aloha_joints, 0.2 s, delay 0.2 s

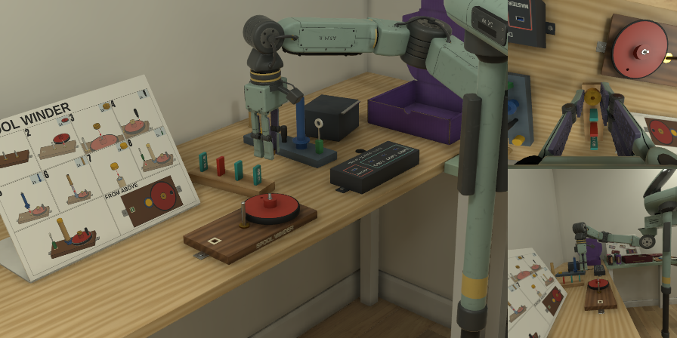R joints -7 100 -81 94 -80 99 -123, 532 431 113, 0 0 -100, -71 71 0, 26. Torso joints 615. Base. Camera -1115 682 796, 91 -12 -40, -15 -99 -5
[-0.120, 1.737, -1.406, 1.636, -1.390, 1.724, -2.144, 0.22, 0.615, 0.000, 0.000, 0.000]

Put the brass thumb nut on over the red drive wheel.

[-0.175, 1.714, -1.386, 1.717, -1.391, 1.736, -2.513, 0.16, 0.615, 0.000, 0.000, 0.000]
